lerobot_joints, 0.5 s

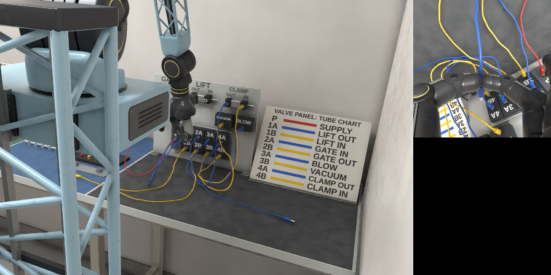R joints -14 51 -8 116 -73 -6 30, 690 87 1050, 26 5 -96, 57 80 19, 0, tips 0 -13 158, 30 95 176, 0 7 161, -30 94 176. Torso joints 828. Camera -487 -442 1528, 88 33 -34, 37 -93 6
{"j1.pos": -14.1, "j2.pos": 50.5, "j3.pos": -7.7, "j4.pos": 116.1, "j5.pos": -73.0, "j6.pos": -6.2, "j7.pos": 29.9, "grip.pos": 0, "thumb_x.pos": 0.0, "thumb_y.pos": -12.8, "thumb_z.pos": 158.3, "index_x.pos": 30.3, "index_y.pos": 95.4, "index_z.pos": 176.3, "middle_x.pos": 0.0, "middle_y.pos": 6.8, "middle_z.pos": 161.3, "ring_x.pos": -30.3, "ring_y.pos": 93.7, "ring_z.pos": 176.2, "t1.pos": 827.7}

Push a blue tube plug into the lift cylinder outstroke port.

{"j1.pos": -14.8, "j2.pos": 49.3, "j3.pos": -9.7, "j4.pos": 113.0, "j5.pos": -102.5, "j6.pos": -11.5, "j7.pos": 52.3, "grip.pos": 0, "thumb_x.pos": 0.0, "thumb_y.pos": -1.8, "thumb_z.pos": 151.3, "index_x.pos": 30.3, "index_y.pos": 91.5, "index_z.pos": 177.4, "middle_x.pos": 0.0, "middle_y.pos": -12.2, "middle_z.pos": 148.3, "ring_x.pos": -30.3, "ring_y.pos": 91.8, "ring_z.pos": 177.0, "t1.pos": 827.3}
